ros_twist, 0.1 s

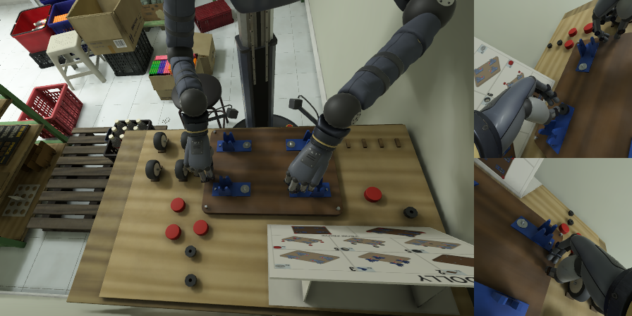R 435 -315 895, 1 0 -100, 96 -30 1, 12, tips 15 34 125, 24 60 125, 6 61 125, -10 41 66, -21 39 60. L 562 -89 945, 0 0 -100, -55 83 0, 6, tips 15 -38 123, 23 -58 125, 6 -60 124, -10 -40 65, -21 -39 59. Camera 801 -253 1548, -51 4 -86, 25 96 -11

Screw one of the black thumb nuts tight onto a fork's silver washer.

right_twist: {linear: {x: 0.000, y: 0.000, z: 0.000}, angular: {x: 0.00, y: 0.00, z: 0.00}}
right_gripper: {position: 0.011}
right_thumb: {thumb_x: 0.000, thumb_y: 0.000, thumb_z: 0.000}
right_index: {index_x: 0.000, index_y: 0.000, index_z: 0.000}
right_middle: {middle_x: 0.000, middle_y: 0.000, middle_z: 0.000}
right_ring: {ring_x: 0.000, ring_y: 0.000, ring_z: 0.000}
right_little: {little_x: 0.000, little_y: 0.000, little_z: 0.000}
left_twist: {linear: {x: 0.000, y: 0.000, z: 0.000}, angular: {x: 0.00, y: 0.00, z: 0.00}}
left_gripper: {position: 0.012}
left_thumb: {thumb_x: 0.000, thumb_y: 0.000, thumb_z: 0.000}
left_index: {index_x: 0.000, index_y: 0.000, index_z: 0.000}
left_middle: {middle_x: 0.000, middle_y: 0.000, middle_z: 0.000}
left_ring: {ring_x: 0.000, ring_y: 0.000, ring_z: 0.000}
left_little: {little_x: 0.000, little_y: 0.000, little_z: 0.000}
